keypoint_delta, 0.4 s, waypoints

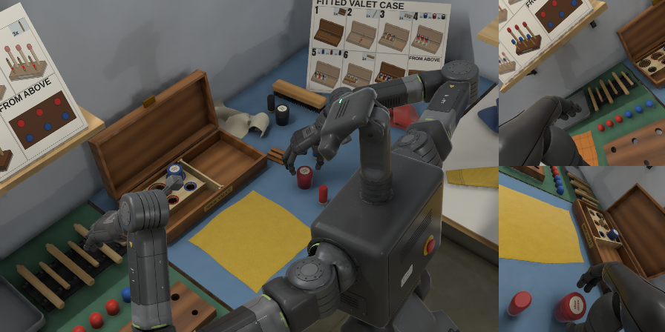R 87 1427 1477, 0 100 0, -99 0 -13, 54, tips 15 12 125, 24 81 126, 6 82 125, -10 40 66, -21 39 59. L -303 1138 955, 0 100 0, 81 0 -58, 96, tips 15 12 123, 21 -106 124, 4 -106 125, -13 -107 122, -28 -104 102. Base. Camera 1496, -3 69 72, 100 5 0

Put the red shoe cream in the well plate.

R500516500496500499504500501t500500500i500500500m500500500r500500500l500500500 L500500500 B500500500
